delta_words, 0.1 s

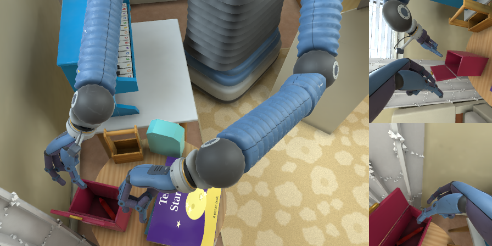R -278 699 238, 6 85 -53, -97 17 15, 24, tips 16 14 144, 15 71 142, 6 34 80, -8 31 70. L -102 624 147, -40 78 -49, 88 17 -44, 14, tips 17 -20 145, 15 -61 143, 6 -37 76, -9 -31 70. Camera 1301, 0 86 51, 100 -1 0

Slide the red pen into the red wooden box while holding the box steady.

R left 1 up 19 tipaway 0 open 1t498498499i500500500m500501500r500500500 L right 0 tipaway 0 close 1t499500500i500500500m500501501r500500500
